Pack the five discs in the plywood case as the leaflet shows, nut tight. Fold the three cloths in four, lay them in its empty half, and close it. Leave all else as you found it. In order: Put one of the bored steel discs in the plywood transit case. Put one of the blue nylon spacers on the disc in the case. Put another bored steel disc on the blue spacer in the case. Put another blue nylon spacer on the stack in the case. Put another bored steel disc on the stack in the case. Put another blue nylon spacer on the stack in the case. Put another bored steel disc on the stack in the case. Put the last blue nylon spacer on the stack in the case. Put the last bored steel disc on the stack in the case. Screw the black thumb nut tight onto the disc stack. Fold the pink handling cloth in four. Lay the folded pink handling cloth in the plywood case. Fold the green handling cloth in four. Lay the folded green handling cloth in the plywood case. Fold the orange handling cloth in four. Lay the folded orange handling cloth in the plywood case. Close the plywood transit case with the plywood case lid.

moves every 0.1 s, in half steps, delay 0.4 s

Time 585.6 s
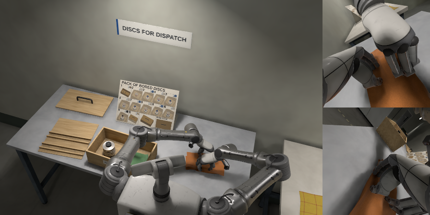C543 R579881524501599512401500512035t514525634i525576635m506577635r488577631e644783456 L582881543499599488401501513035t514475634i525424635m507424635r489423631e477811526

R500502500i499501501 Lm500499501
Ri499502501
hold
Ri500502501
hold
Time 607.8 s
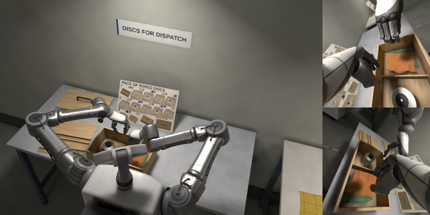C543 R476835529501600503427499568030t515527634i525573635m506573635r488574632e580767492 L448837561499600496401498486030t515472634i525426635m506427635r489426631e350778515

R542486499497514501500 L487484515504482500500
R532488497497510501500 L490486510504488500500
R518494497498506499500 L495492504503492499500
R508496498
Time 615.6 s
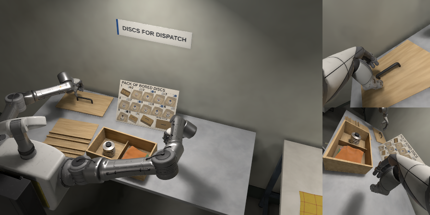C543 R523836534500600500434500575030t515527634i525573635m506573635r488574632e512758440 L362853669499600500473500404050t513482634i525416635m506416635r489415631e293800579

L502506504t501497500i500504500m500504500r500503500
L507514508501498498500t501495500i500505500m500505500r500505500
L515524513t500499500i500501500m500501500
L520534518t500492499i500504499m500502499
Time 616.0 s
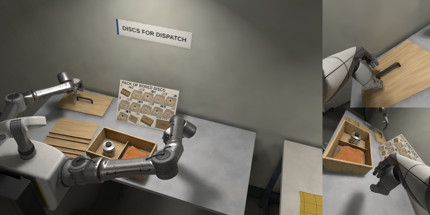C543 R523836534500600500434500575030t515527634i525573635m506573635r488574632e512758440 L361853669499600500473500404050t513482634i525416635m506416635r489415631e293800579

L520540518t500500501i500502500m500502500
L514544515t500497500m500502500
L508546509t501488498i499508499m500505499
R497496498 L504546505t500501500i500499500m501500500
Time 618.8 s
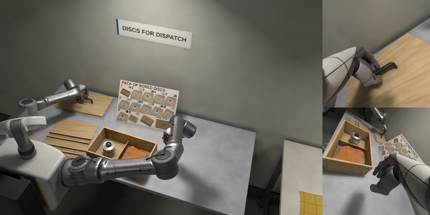C543 R523836534500600500434500575030t515527634i525573635m506573635r488574632e512758440 L367873676500600500474500403019t516467634i525431635m506431635r489432631e310810578

Lt500501500i500505500m500504500r500505500
Li500505500m500504500r500505500
Li500505500m500505500r500500499
Li500505500m500505500r500499499
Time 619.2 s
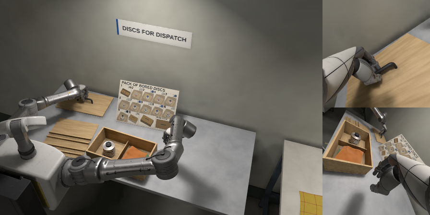C543 R523836534500600500434500575030t515527634i525573635m506573635r488574632e512758440 L367873676500600500474500403011t516464634i525437635m506436635r489438631e310810578

Li500503500m500505500
Lt501492498i499504498m500501499r500501500
Lt502478493i497511495m500504497r500502499
Lt504467487i496517492m500508495r500504499
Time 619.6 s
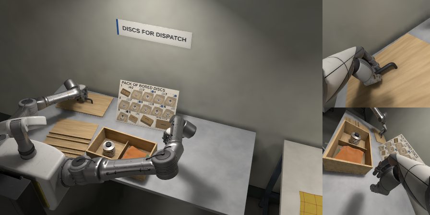C543 R523836534500600500434500575030t515527634i525573635m506573635r488574632e512758440 L367873676500600500474500403008t516466634i525442636m506441636r489439631e310810578

Lt504467485i496518491m499509495
Lt503468485i497520490m499511494r500504498
Lt503469486r500505498
L498490496t501476489i492517492m500505498r500505498
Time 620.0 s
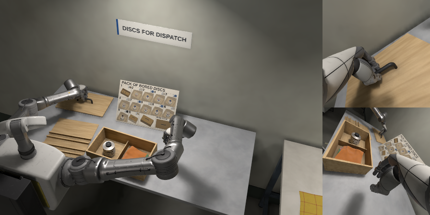C543 R523836534500600500434500575030t515527634i525573635m506573635r488574632e512758440 L367873676500600500474500403003t517462634i523443635m507442635r489440631e310810578

Lt501478490
Lt501479490i494518491m500505498r500506498
Lt502475488i497519492r500501500
Lt502475488i496519491
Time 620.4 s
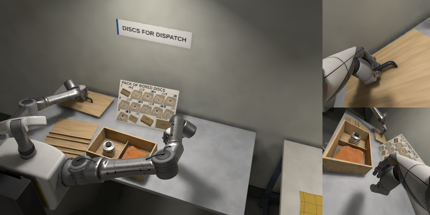C543 R523836534500600500434500575030t515527634i525573635m506573635r488574632e512758440 L367873676500600500474500403000t518453631i526446634m506448632r489441630e310810578

Lt503474487i496520491m499505498
Lt503474487r500502499
Lt503474487m499506497
Lt503474487i496521490
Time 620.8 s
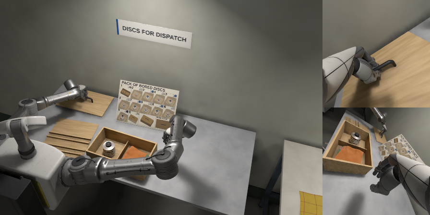C543 R523836534500600500434500575030t515527634i525573635m506573635r488574632e512758440 L367873676500600500474500403000t518453632i525445635m507448633r489444630e310810578

Lt503473487
Lt503473487r500501500
Lt503473486
Lt503473486
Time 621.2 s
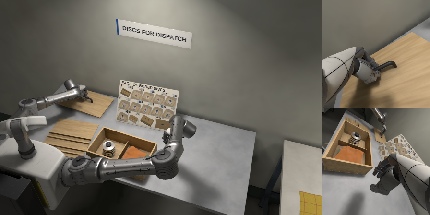C543 R523836534500600500434500575030t515527634i525573635m506573635r488574632e512758440 L367873676500600500474500403000t518453632i524444636m506450633r488444630e310810578

Lt503473486r500503499
Lt503473486
Lt503473486
L496490495t503472486
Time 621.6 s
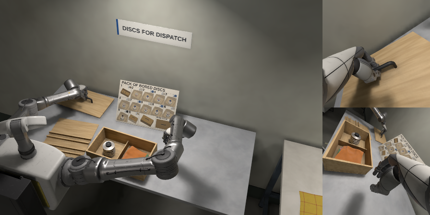C543 R523836534500600500434500575030t515527634i525573635m506573635r488574632e512758440 L367873676500600500474500403000t518453632i525445636m506449633r488443631e310810578

L496488495t502472486
Lt502472486
Lt502472485
Lt502472485
Lt502472485
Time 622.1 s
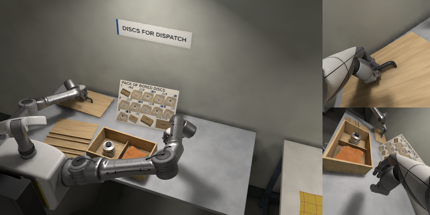C543 R523836534500600500434500575030t515527634i525573635m506573635r488574632e512758440 L367873675500600500474500403000t518453632i525445636m506449633r488444630e309810578

L498488496t502472485
L499484495t502472485
L497476494t502472485e503484506
L497464494t502472485
L495458493t502472485
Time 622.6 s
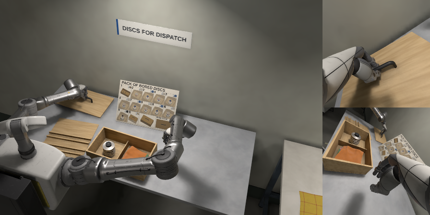C543 R523836534500600500434500575030t515527634i525573635m506573635r488574632e512758440 L367872675500600500474500403000t518453632i525445636m506449633r488444630e309810578

L495462488t502472485
L492466486t502472485
L491468483498502499500t502472485
L487468483t502472485
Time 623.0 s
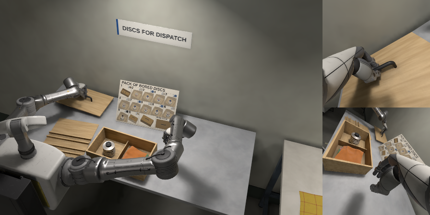C543 R523836534500600500434500575030t515527634i525573635m506573635r488574632e512757440 L367867675500600500474500403000t518453632i525445636m506449633r488444630e306807579

L488468481t502472485
L488468481t502472485
L489470482500500500500t502472485
L492474486t502472485
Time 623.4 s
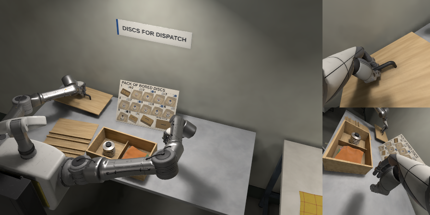C543 R523836534500600500434500575030t515527634i525573635m506573635r488574632e512757440 L366861672500600500474500404000t518453632i525445636m506449633r488444630e300804579

L494480490t502472485
L495486493t502472485i495521491
Lt502472485
Lt502472485r500501500
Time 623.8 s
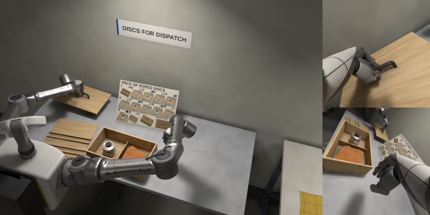C543 R523836534500600500434500575030t515527634i525573635m506573635r488574632e512757440 L364856669500600500474500404000t518453632i525445636m506449633r488444630e295802579

Lt502471485i494522490
Lt502471484
Lt502471484r501503499
L498496499t502471484
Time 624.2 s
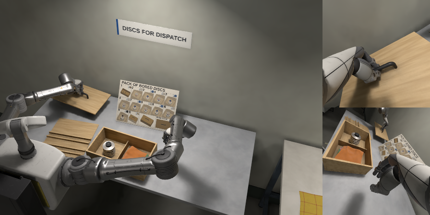C543 R523836534500600500434500575030t515527634i525573635m506573635r488574632e512757440 L364855668500600500474500404000t518454632i526444636m506450633r488443631e294802579

L498498499t502471485
Lt502471485
Lt502471485
Lt502470485
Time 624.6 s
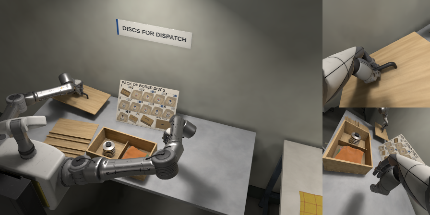C543 R523836534500600500434500575030t515527634i525573635m506573635r488574632e512757440 L364855668500600500474500404000t518454632i525444636m506450633r489444631e295802579

Lt502470484
L497492494t502470484
L495488485t502470484
L491482472t502470484
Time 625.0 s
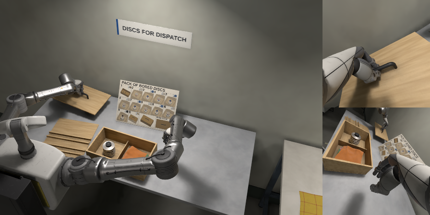C543 R523836534500600500434500575030t515527634i525573635m506573635r488574632e512757440 L364856669500600500474500404000t518454632i525444636m506450633r489444631e295802579

L486474455498498499500t502470484
L483466444497498498500t502470484e456486493
L483464437497498498500t502470484e454484492
L482464434497498498500t503470484e453486489
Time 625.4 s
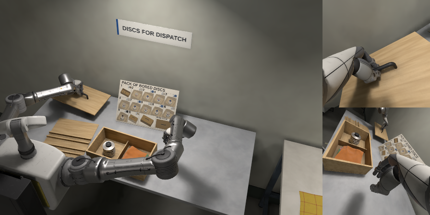C543 R523836534500600500434500575030t515527634i525573635m506573635r488574632e512757440 L363855666500600500474500404000t518454632i525444636m506450633r489444631e292802578

L481464432497498498500t503470484e457482491
L483466433496498500500t503470484e460484489
L486468432496498500500t503470484e467486490
L490470432494498499500t503470484e471488490
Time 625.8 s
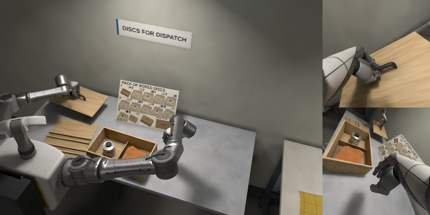C543 R523836534500600500434500575030t515527634i525573635m506573635r488574632e512757440 L360849653502600499475499403000t518454632i525444636m506450633r489444631e280800576

L496474431t503470484e479490493
L503476430t503470484e481488494
L509482429498498499500t503470484i495521490e490496497
L512484426t503470484e498500499
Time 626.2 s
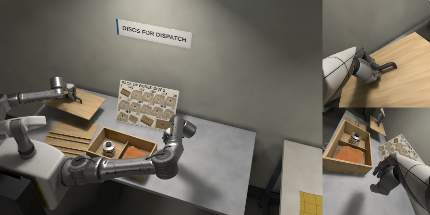C543 R523836534500600500434500575030t515527634i525573635m506573635r488574632e512758440 L358843639503600497477497403000t518454632i525444636m506450633r489444631e271797573

L514484427497498501500t503470484e502496501
L514486427496498500500t503470484i495520491e505496503
L514488427t503470484e505498503
L517486427t503470484e507498504
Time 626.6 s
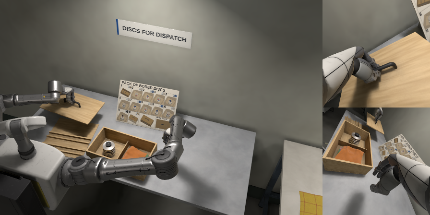C543 R523836534500600500434500575030t515527634i525573635m506573635r488574632e512757440 L360840625503600496478497402000t518454632i525445636m506450633r489444631e268796571

L520488429498498499500t503471484i495522490
L524488433t503471484
L531490437497500501500t503471484
L539492440t503470484m500505497
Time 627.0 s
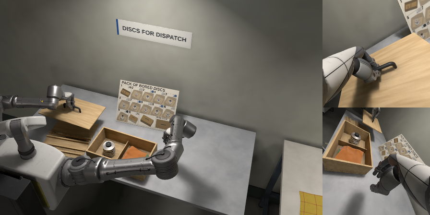C543 R523836534500600500434500575030t515527634i525573635m506573635r488574632e512758440 L364839610504600495479496402000t518453632i525443636m506450633r489444631e268795571

L546494444t503470484
L550494445t503470484
L550494445t503470484
L550494445t503470484e567504515
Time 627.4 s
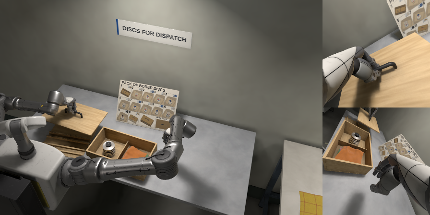C543 R523836534500600500434500575030t515527634i525573635m506573635r488574632e512758440 L371838596504600494480495402000t518453632i526444636m506450633r489444631e274797574

L549494447t503470484e571504513
L550494448t503470484e569498512
L550496445t503470484r499501500e569478512
L549494447500498500500t503470483e569464512
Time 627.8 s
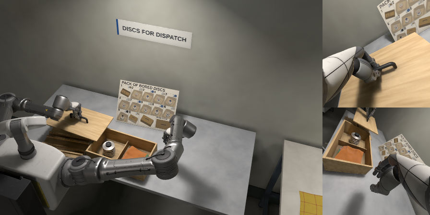C543 R523836534500600500434500575030t515527634i525573635m506573635r488574632e512758440 L382838585504600494480494402000t518453632i526444636m506450633r489444631e287799578

L549494447t503470483e570452510
L550494448t503470484r500503499e572440507
L553494452t503470484e575452502
L555494456t503470484e574470496
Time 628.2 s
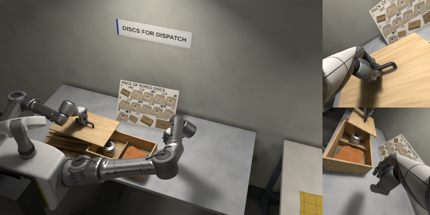C543 R523836534500600500434500575030t515527634i525573635m506573635r488574632e512757440 L393838575503600494480495402000t518453632i526444636m506450633r488444631e302796580

Re501498510 L557496461t503470484e574464492
L559496465t503470484e575466490
L561500466t503470484e574488487
L564494470t503470484e573496484
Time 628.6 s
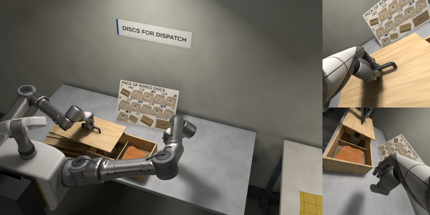C543 R523836534500600500434500575030t515527634i525573635m506573635r488574632e512757440 L405838565503600493481494402000t518453632i526444636m506450633r488444631e318787581

L562498469t503470484e571502481
L564498470t503470483e570502478
L564500470t503470484e570506474
L564498470t503470484e567508472
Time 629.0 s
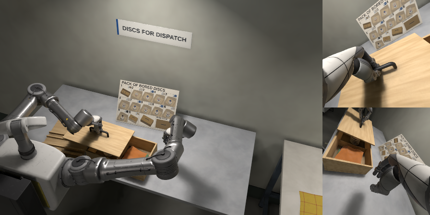C543 R523836534500600500434500575030t515527634i525573635m506573635r488574632e512758440 L419839558503600493481494402000t518453632i526444636m506450633r488444631e334783578

L562498469t503470484e561500470
Re501504510 L562500469t503470484e563478467
L561496470t503470484e562464464
L553496473t503470484e554480466
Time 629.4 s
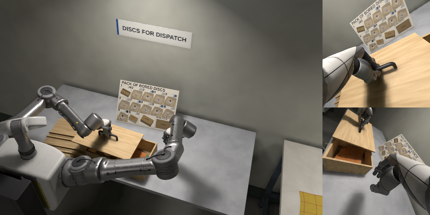C543 R523836534500600500434500575030t515527634i525573635m506573635r488574632e512757440 L434840552503600493481494402000t518453632i526444636m506450633r488444631e348784573

Re503508506 L538496478t503470484e536496474
L524496486t503470484e527500481
L510494494t503470484
Lt503470484
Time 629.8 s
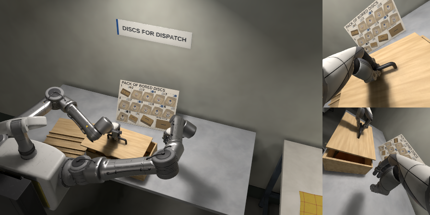C543 R523836534500600500434500575030t515527634i525573635m506573635r488574632e512757440 L447841546503600493481494402000t518453632i526444636m506450633r488444631e361779566

Lt503470484
Lt503470484
L497494498t503470484
Lt503470484
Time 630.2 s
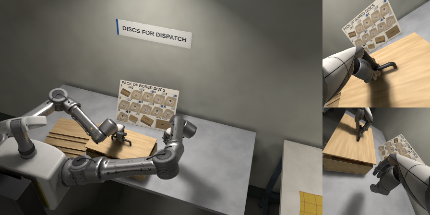C543 R523836534500600500434500575030t515527634i525573635m506573635r488574632e512757440 L451841545503600493481494402000t518453632i526444636m506450633r488444631e365779564

L497496498t503470484
Lt503470484
L497498498499500497500t503470484
L497502498t503470484
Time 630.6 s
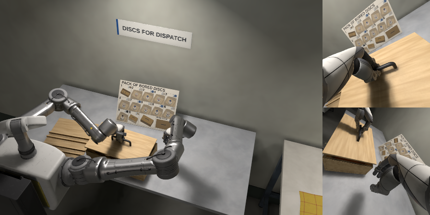C543 R523836534500600500434500575030t515527634i525573635m506573635r488574632e512757440 L451841545503600493481494402000t518453632i526444636m506450633r488444631e364779564

L497504498499502497500t503470484
L497504498t503470484
L497504498499500497500t503470484
L497504498498500499500t503470484
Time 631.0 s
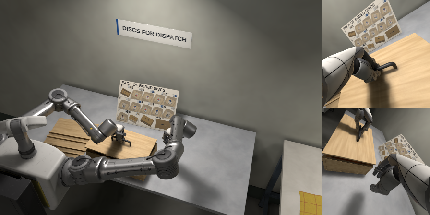C543 R523836534500600500434500575030t515527634i525573635m506573635r488574632e512757440 L451842545504600493481494402000t518453632i526444636m506450633r488444631e364780564

L497504498498500499500t503470484
L497504498t503470484
L497504498t503470484
L497504501t503470484
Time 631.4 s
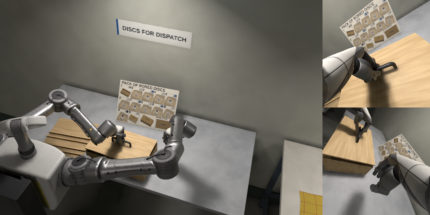C543 R523836534500600500434500575030t515527634i525573635m506573635r488574632e512757440 L451844544506600492480493402000t518453632i526444636m506450633r488444631e363782565

L497504501t503470484
L497504498t503470483
L498502496t503470483
L497500498t503470483
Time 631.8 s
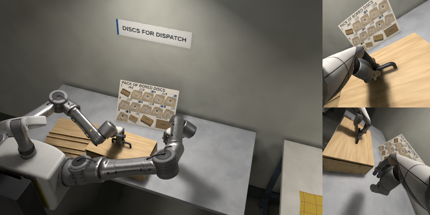C543 R523836534500600500434500575030t515527634i525573635m506573635r488574632e512757440 L451846544506599492480493402000t518453632i526444636m506450633r488444631e363784565

Lt503470484
Lt503470484
Lt503470483
Lt503470483
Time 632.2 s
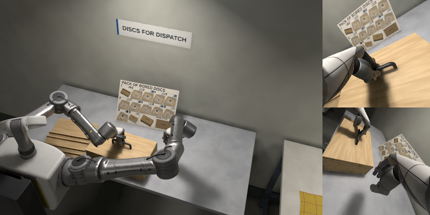C543 R523836534500600500434500575030t515527634i525573635m506573635r488574632e512757440 L451848544506599492480493402000t518453632i526444636m506450633r488444631e363785565

Lt503470483
Lt503470483
Lt503470483
Lt503470483
Lt503470483
L497496498t503470483
L497498498t503470483
Lt503470483
L498498499t503470483
Lt503470484
Lt503470484i494522490
L498494499t503470483
Lt503470483
Lt503470483i494523489
Lt503470483
Lt503470483
Rt499496500i500505500m500505500r500504500 L497498498t501484493i498512496m500503499r500501500
Rt499493500i500508500m500508500r500508500 Lt500501500i501500500m500501500r500501500
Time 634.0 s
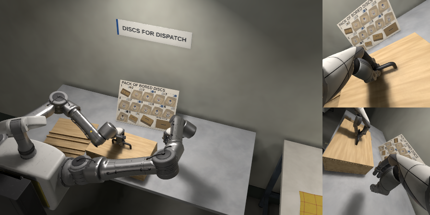C543 R523836534500600500434500575030t515527634i525573635m506573635r488574632e512757440 L451848545506599492480493402000t518453632i525444636m506450632r488445631e363785565

Rt498490500i500511500m500511500r500510500 Lm500499500r500499500
Rt498490500i500511500m500511500r500511500 Li499499500
Rt498489500i500511500m500511500r500511500 Lt500499500i500497501m500498500r500498500
Rt498489499i500511500m500510500r500511500 Li499499500m500498500r500498500
Rt498489499i500511500m500510500r500511500 Lt499503499i499496498m500494500r500495500
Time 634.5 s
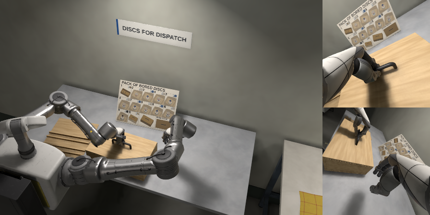C543 R523836534500600500434500575044t514521634i525581635m506581635r488582632e512757440 L451848545506599492480493402000t518456632i526442637m506450633r488445631e363785565

Rt498489500i500510500m500511500r500510499 Lt498511501i499488498m500488502r500492500
Rt498489500i500510500m500511500r500510499 Lt497518501i499491496m500486502r500492499
Rt498490500i500509500m500511500r500510500 Lt497517502i500487500m500485502r500491500
Rt499490499i500506501m500510500r501508500 Lt498513501i500489501m501486501r500490500
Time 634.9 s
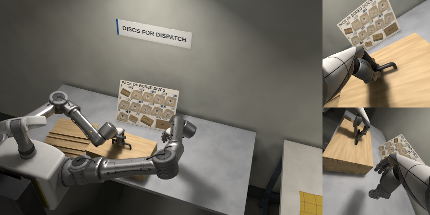C543 R523836534500600500434500575072t511507633i525596635m506595635r488596632e512757440 L451848544506599492480493402000t518456632i525441637m506446633r488441631e363785565

Rr500507500 Lt498510500i501488501m501486500r500488501
Ri500504500r500504500 Lt498510500i500490500m500488500r500488500
Lt498511500i500490500m500488500r500487500
Lt498511500i500490500m500489500r500486500
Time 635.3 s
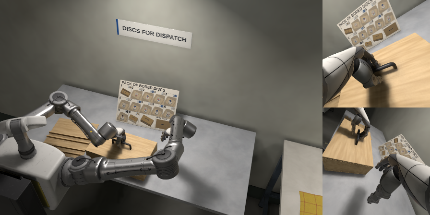C543 R523836534500600500434500575100t509493633i525609635m506609635r488609631e512757440 L451848544506599492480493402033t514476634i525425635m506428635r488430631e363785565

Lt498511500i500489500m500489500r500486500
Lt498511500i500489500m500489500r500488500
Lt498511500i500489500m500489500r500489500
Lt498511499i500490500m500489500r500489500
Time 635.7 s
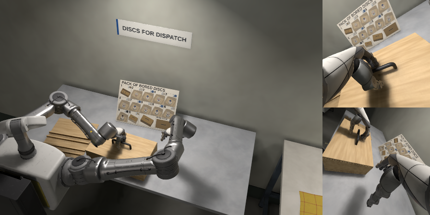C543 R523836534500600500434500575104t509489633i525611635m506612635r488613631e512757440 L451848544506599492480493402060t512489634i525412635m507412635r488413631e363785565

Lt498510499i500492500m500490500r500489500
Lt499507499i500491499m500490500r501491500
Lr501493500
Li500496500
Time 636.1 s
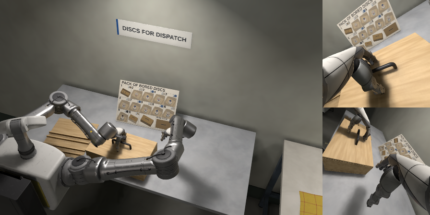C543 R523836534500600500434500575104t509489633i525611635m506612635r488613631e512757440 L451848545506599492480493402089t510503634i525398636m507398635r488397632e363785565

Li500498500
hold
hold
hold
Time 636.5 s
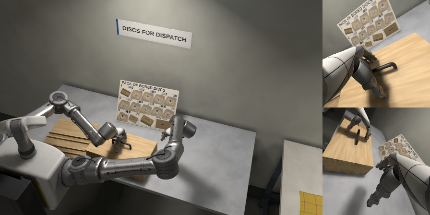C543 R523836534500600500434500575104t509489633i525611635m506612635r488613631e512757440 L451848545506599492480493402104t509510633i525388635m507388635r489387632e363785565

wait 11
R498496499 L497492498
R498494499 L497484498
R498492499 L496468500
R501490498 L493448500
R504488498 L485438505502502501500
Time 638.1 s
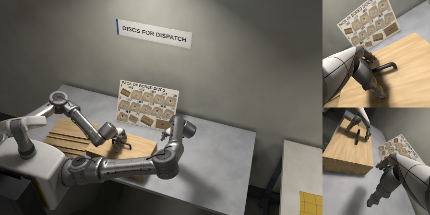C543 R523836534500600500434500575104t509489633i525611635m506612635r488613631e512757440 L451848544506599492480493402104t509510633i525387635m507388635r489386632e363785565

R504486498500502500500 L474438508505504503500e486450508
R504486498 L463442513509508505500e479424509
R504488498500502500500 L454446520510508506500e472420509
R504488498 L448454523508508507500
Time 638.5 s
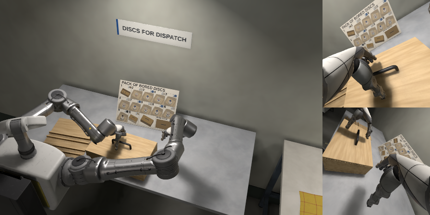C543 R524834534500600500434500575104t509489633i525611635m506612635r488613631e512757440 L449839545506600492479493402104t509510633i525387635m507388635r489386632e362780566

R505488499501502498500 L444462525506508506500
R504488500 L440472528504508505500
R503488499500502500500 L436480528501508503500
R504486498500504500500 L433486528500508500500
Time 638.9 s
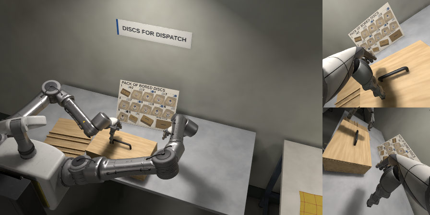C543 R525832534500600500435500576104t509489633i525611635m506612635r488613631e512756440 L441828549502600498474499403104t509510633i525387635m507388635r489386632e355766569

R504486498 L431488532500508500500e422492527
R504486498 L433490533499508502500e425492522
R505488499 L434490531499508502500e425498519
R505488499500502500500 L432490530500508500500e419498516
